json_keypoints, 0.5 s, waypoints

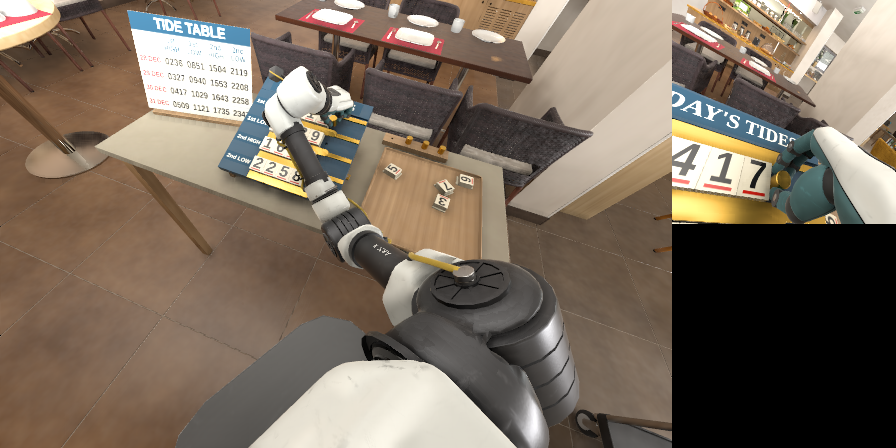R 583 -475 141, 18 -31 -93, 17 -93 34, 13, tips 15 32 124, 24 60 125, 6 60 125, -10 43 56, -22 42 51. Base. Head -40 50. Camera 117 -53 532, 38 -41 -83, -64 -77 9
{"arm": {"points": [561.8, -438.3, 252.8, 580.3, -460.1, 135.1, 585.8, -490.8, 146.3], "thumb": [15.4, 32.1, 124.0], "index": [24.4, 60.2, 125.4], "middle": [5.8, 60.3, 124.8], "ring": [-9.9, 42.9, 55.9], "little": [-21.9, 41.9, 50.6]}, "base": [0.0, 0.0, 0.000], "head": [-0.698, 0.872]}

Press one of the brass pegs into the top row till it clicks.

{"arm": {"points": [562.8, -440.9, 244.3, 582.1, -468.2, 128.6, 585.5, -486.7, 135.3], "thumb": [18.2, 54.0, 116.0], "index": [21.7, 48.4, 121.2], "middle": [5.6, 51.2, 120.7], "ring": [-10.3, 42.3, 56.2], "little": [-21.4, 41.5, 51.0]}, "head": [-0.695, 0.870]}
